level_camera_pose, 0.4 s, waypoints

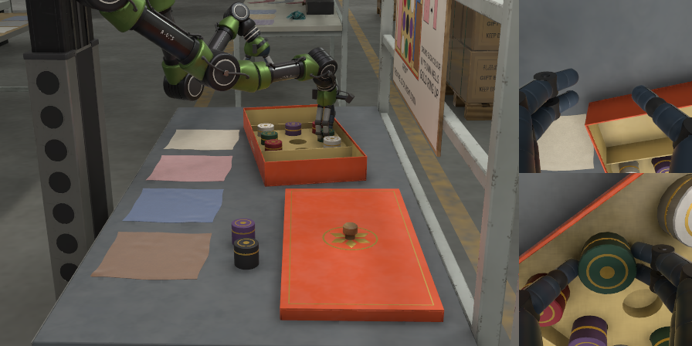R 196 623 2082, 0 100 0, -37 0 -93, 47, tips 0 -32 145, 12 31 147, -12 32 147. L -17 536 2443, 0 100 1, 98 0 -22, 50, tips 0 34 145, 12 -33 147, -12 -33 147. Base. Camera 1480, -1 34 94, 100 2 0
R549656770500600500463500407047t500500500i500500500m500500500 L496634861500600501598500478050t500500500i500500500m500500500 B500500500

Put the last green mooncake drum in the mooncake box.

R549656770500600500463500407055t500496500i500504500m500504500 Li500501500m500501500
